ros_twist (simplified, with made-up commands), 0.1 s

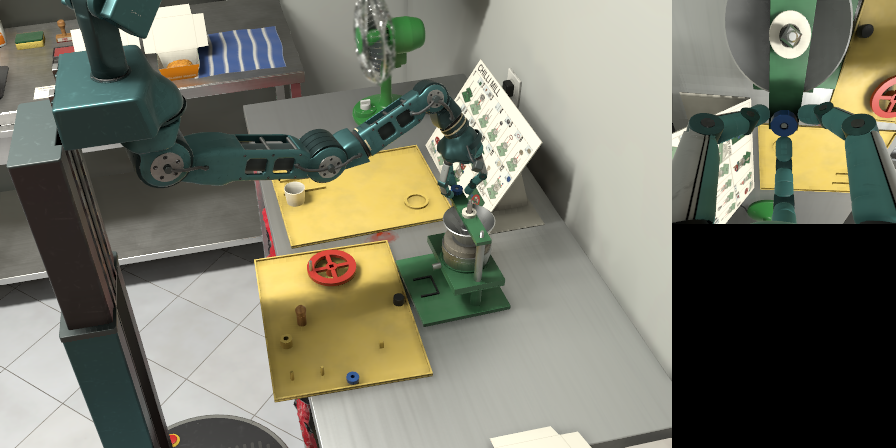R 706 108 235, 0 0 -100, -91 42 0, 34, tips 0 -25 153, 22 13 152, -22 13 152. Base. Camera 188 -1267 1356, 13 75 -64, 98 -20 -4

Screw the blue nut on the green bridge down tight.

twist: {linear: {x: 0.004, y: -0.002, z: -0.002}, angular: {x: -0.03, y: -0.04, z: 1.11}}
gripper: {position: 0.034}
thumb: {thumb_x: 0.000, thumb_y: 0.000, thumb_z: 0.000}
index: {index_x: 0.000, index_y: 0.000, index_z: 0.000}
middle: {middle_x: 0.000, middle_y: 0.000, middle_z: 0.000}
cmd_vel: {linear: {x: 0.000, y: 0.000}, angular: {z: 0.00}}
